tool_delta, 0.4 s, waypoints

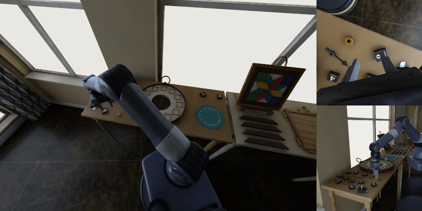R -354 662 466, 1 100 -1, -90 1 -44, 54. Base. Camera 734, 0 81 58, 100 0 0

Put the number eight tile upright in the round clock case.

R478531521500499498500
